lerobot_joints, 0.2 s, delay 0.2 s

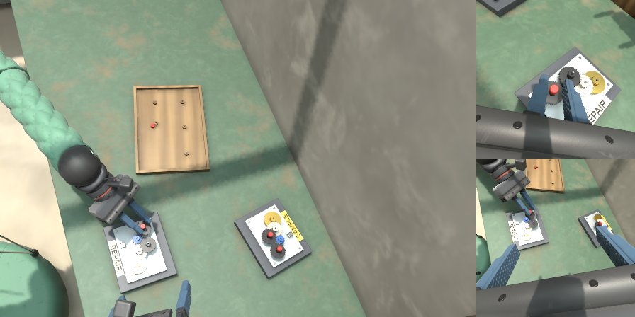R joints -19 51 29 142 -96 75 -49, 501 -382 322, 49 56 -67, 87 -30 39, 110. L joints 35 25 -71 119 -154 57 20, 561 -182 85, 36 -67 -65, -88 -47 0, 21. Torso joints 810. Camera 461 -499 1143, 34 31 -89, 85 -50 15
{"right_j1.pos": -19.3, "right_j2.pos": 51.1, "right_j3.pos": 29.5, "right_j4.pos": 141.5, "right_j5.pos": -96.4, "right_j6.pos": 74.6, "right_j7.pos": -49.2, "right_grip.pos": 100, "left_j1.pos": 34.6, "left_j2.pos": 24.9, "left_j3.pos": -71.1, "left_j4.pos": 119.3, "left_j5.pos": -154.3, "left_j6.pos": 56.8, "left_j7.pos": 20.4, "left_grip.pos": 19, "t1.pos": 810.2}

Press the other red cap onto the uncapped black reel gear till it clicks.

{"right_j1.pos": -19.3, "right_j2.pos": 51.1, "right_j3.pos": 29.5, "right_j4.pos": 141.5, "right_j5.pos": -96.5, "right_j6.pos": 74.6, "right_j7.pos": -49.2, "right_grip.pos": 100, "left_j1.pos": 35.2, "left_j2.pos": 25.0, "left_j3.pos": -70.5, "left_j4.pos": 120.4, "left_j5.pos": -153.6, "left_j6.pos": 58.3, "left_j7.pos": 21.1, "left_grip.pos": 19, "t1.pos": 810.2}
